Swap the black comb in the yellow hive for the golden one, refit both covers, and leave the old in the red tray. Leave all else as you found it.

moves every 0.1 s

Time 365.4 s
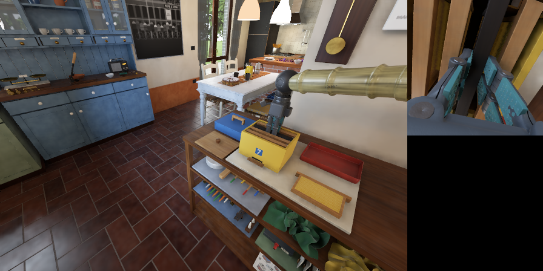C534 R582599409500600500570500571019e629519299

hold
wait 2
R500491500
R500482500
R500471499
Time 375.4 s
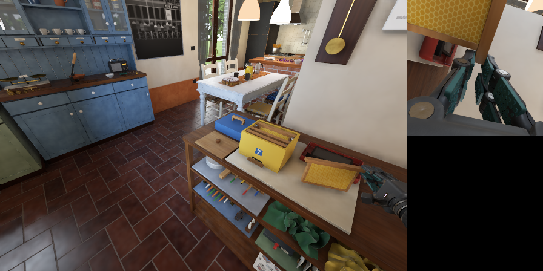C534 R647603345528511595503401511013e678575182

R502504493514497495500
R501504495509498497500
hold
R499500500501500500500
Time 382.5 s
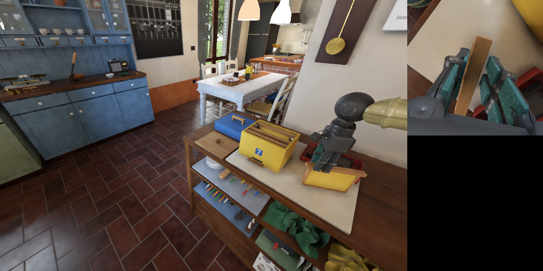C534 R610604358500600500527500596027e666530252

hold
hold
hold
R499489500
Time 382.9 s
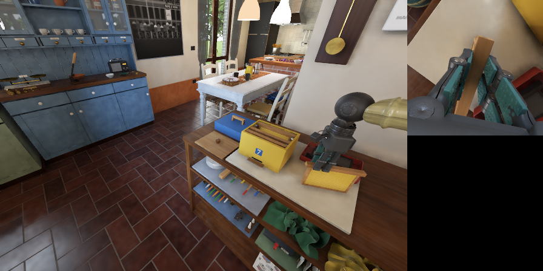C534 R610604358500600500527501596019e666530252

R499476500
R499460500
R499447500
R499439501e492481496
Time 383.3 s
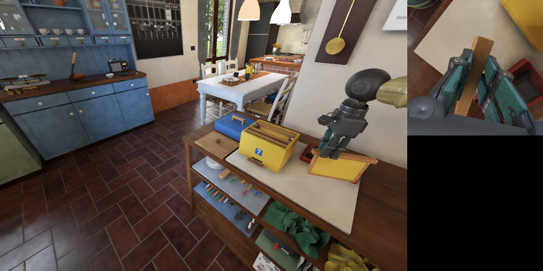C534 R610588358500600500528500596019e664524249

R497439503
R492446512500503499500
R486458523500506499500
R477474537499509500500
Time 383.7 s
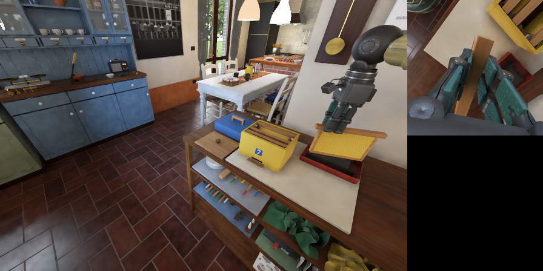C534 R607565363500600500532500595019e658515253

R470489548499511500500
R467498555500513499500
R467500556501513499500
R467500555501513499500
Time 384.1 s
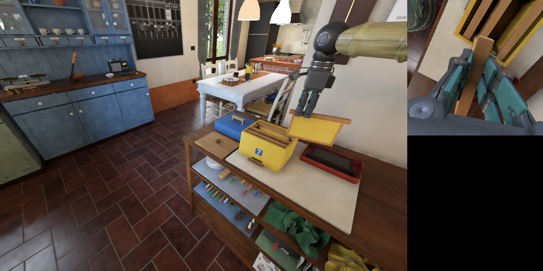C534 R592562388500600498551502586019e642509275

R467500555501513500500
R467501555501513500500
R468502553501513499500
R474505543501511499500
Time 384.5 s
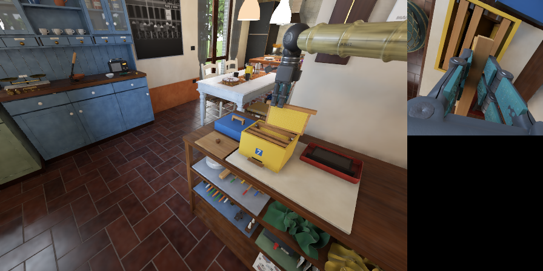C534 R579562409500600498565502576019e623509297

R481510532502508499500
R490519518502505500500
R497527507
R500534501
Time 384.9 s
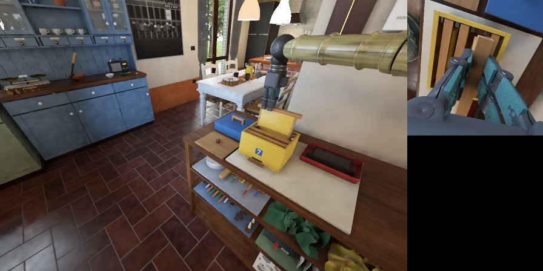C534 R574572418500600500571500571019e616513305

R501538499
R500541499
R500542500
R500534500
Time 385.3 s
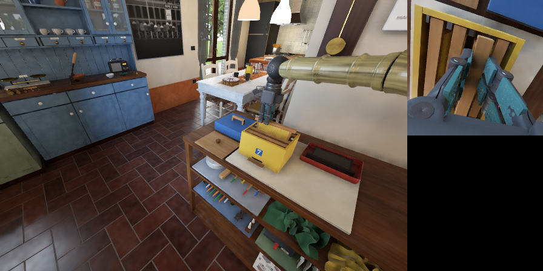C534 R574590418500600500571500571019e620519306

R500524500
R500512499
hold
hold
hold
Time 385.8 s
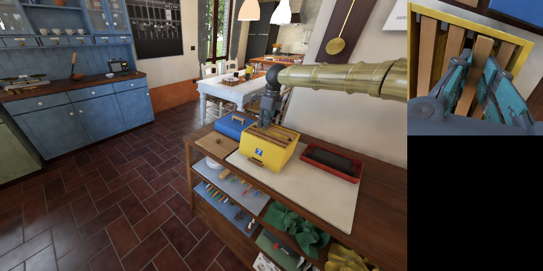C534 R574594418500600500571500571019e621522307

R499500500
R499502500
R499504500
R499505500
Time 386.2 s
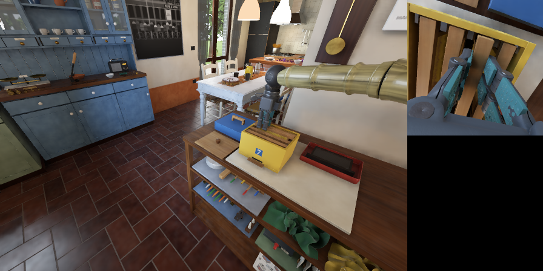C534 R574595418500600500571500571019e621522308

R499505499
R500504499
R500504500
R500504500
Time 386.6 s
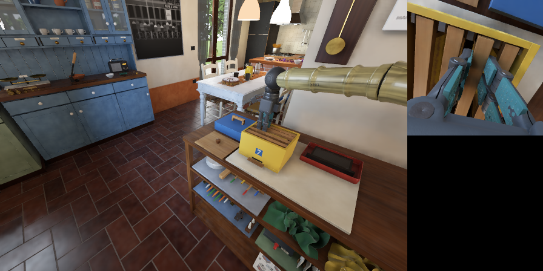C534 R574598418500600500571500571019e622523308

R499505500
R499504500
R500503500
R500499500
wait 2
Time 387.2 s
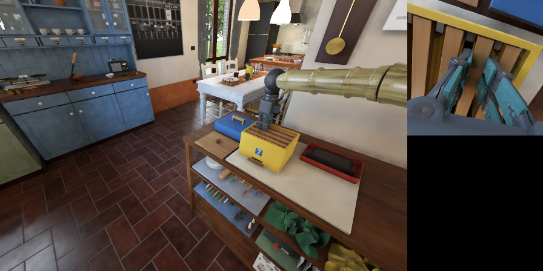C534 R574599418500600500571500571019e622524308

hold
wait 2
R500500500500500500510
R500500500500500499505
hold
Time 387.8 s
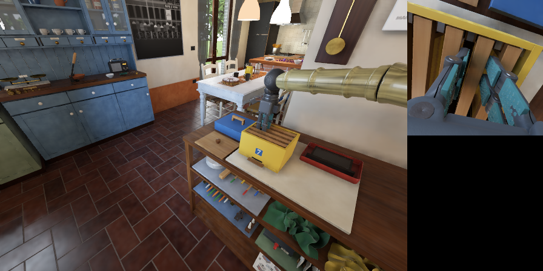C534 R574599418500600500571500571028e622524308

hold
R500499500
R499490499
R498480499500501501500
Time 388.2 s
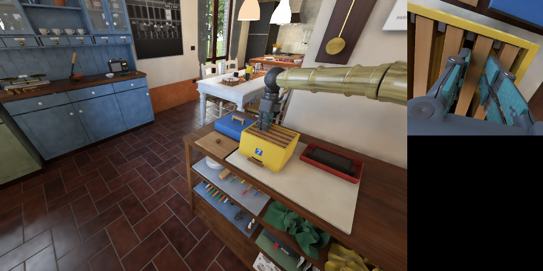C534 R574596418500600500571500571024e621523308

R495474500501502501500
R491475501504504501500
R480483502509508502500
R469492501513513504540
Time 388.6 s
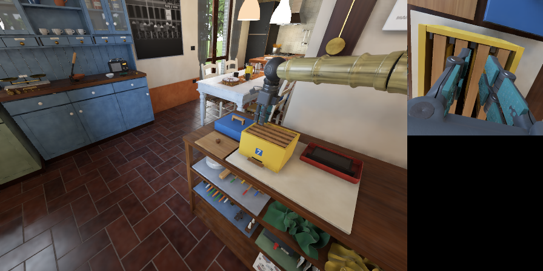C534 R567588419498600509577496563024e621518305

R459496502517517506540
R453496503521520506540
R450496503522521507540
R451496503522521507540
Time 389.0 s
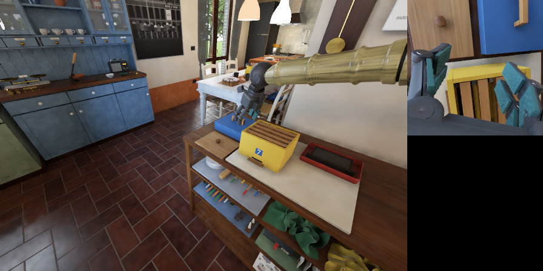C534 R547586420496592540593488535079e618508300

R456500503520519506535
R461504503517517506500e451460494
R466509502516515506500e442461495
R471517501515513504500e443471500
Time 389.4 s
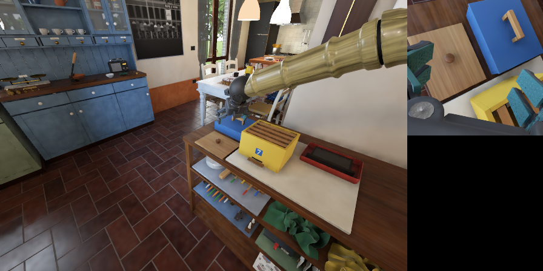C534 R532588422502578562599491508111e598491298

R476525501513512504500e454488508
R479530502512512504500e473506518
R480537502512512503500e481519526
R481540502512511503500
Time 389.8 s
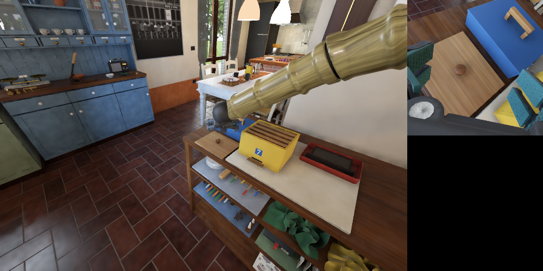C534 R522603422510566574599496490111e583492305

R485533501509508503500
R491521500506505502500
R497509499503503501500
hold
